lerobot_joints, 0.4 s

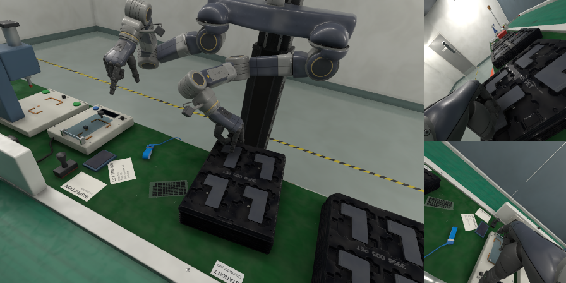R joints 75 70 -49 114 67 -101 20, 429 -348 207, 1 0 -100, 100 0 1, 72, tips 15 -12 123, 15 106 124, 6 44 74, -10 40 66, -22 39 59. L joints -83 74 81 75 -121 -104 98, 394 40 81, -2 21 -98, 10 -97 -21, 0, tips 21 -44 80, 17 -48 125, 6 -43 75, -10 -40 67, -23 -38 60. Torso joints 447. Camera 992 221 563, -74 -31 -60, -44 89 9
{"right_j1.pos": 74.9, "right_j2.pos": 69.8, "right_j3.pos": -48.6, "right_j4.pos": 113.9, "right_j5.pos": 67.2, "right_j6.pos": -100.8, "right_j7.pos": 20.5, "right_grip.pos": 75, "right_thumb_x.pos": 14.9, "right_thumb_y.pos": -12.1, "right_thumb_z.pos": 123.0, "right_index_x.pos": 15.5, "right_index_y.pos": 105.7, "right_index_z.pos": 123.7, "right_middle_x.pos": 6.2, "right_middle_y.pos": 43.6, "right_middle_z.pos": 74.2, "right_ring_x.pos": -9.8, "right_ring_y.pos": 40.2, "right_ring_z.pos": 65.8, "right_little_x.pos": -21.8, "right_little_y.pos": 38.7, "right_little_z.pos": 59.3, "left_j1.pos": -83.1, "left_j2.pos": 74.4, "left_j3.pos": 81.3, "left_j4.pos": 74.5, "left_j5.pos": -121.3, "left_j6.pos": -104.5, "left_j7.pos": 97.9, "left_grip.pos": 0, "left_thumb_x.pos": 21.1, "left_thumb_y.pos": -43.8, "left_thumb_z.pos": 80.4, "left_index_x.pos": 17.2, "left_index_y.pos": -47.8, "left_index_z.pos": 124.5, "left_middle_x.pos": 5.7, "left_middle_y.pos": -43.4, "left_middle_z.pos": 74.7, "left_ring_x.pos": -10.0, "left_ring_y.pos": -40.0, "left_ring_z.pos": 66.5, "left_little_x.pos": -22.7, "left_little_y.pos": -38.3, "left_little_z.pos": 59.7, "t1.pos": 446.8}

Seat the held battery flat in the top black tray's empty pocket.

{"right_j1.pos": 74.9, "right_j2.pos": 69.7, "right_j3.pos": -48.6, "right_j4.pos": 113.9, "right_j5.pos": 67.1, "right_j6.pos": -100.7, "right_j7.pos": 20.4, "right_grip.pos": 75, "right_thumb_x.pos": 14.8, "right_thumb_y.pos": -12.1, "right_thumb_z.pos": 123.1, "right_index_x.pos": 15.9, "right_index_y.pos": 105.2, "right_index_z.pos": 124.4, "right_middle_x.pos": 6.1, "right_middle_y.pos": 43.4, "right_middle_z.pos": 73.5, "right_ring_x.pos": -9.9, "right_ring_y.pos": 39.5, "right_ring_z.pos": 65.7, "right_little_x.pos": -21.7, "right_little_y.pos": 38.9, "right_little_z.pos": 59.1, "left_j1.pos": -83.0, "left_j2.pos": 74.3, "left_j3.pos": 81.4, "left_j4.pos": 73.9, "left_j5.pos": -121.0, "left_j6.pos": -104.7, "left_j7.pos": 98.4, "left_grip.pos": 0, "left_thumb_x.pos": 21.0, "left_thumb_y.pos": -43.8, "left_thumb_z.pos": 80.4, "left_index_x.pos": 16.5, "left_index_y.pos": -49.7, "left_index_z.pos": 125.5, "left_middle_x.pos": 5.6, "left_middle_y.pos": -43.8, "left_middle_z.pos": 75.0, "left_ring_x.pos": -9.4, "left_ring_y.pos": -39.5, "left_ring_z.pos": 66.1, "left_little_x.pos": -22.7, "left_little_y.pos": -38.3, "left_little_z.pos": 59.6, "t1.pos": 446.8}
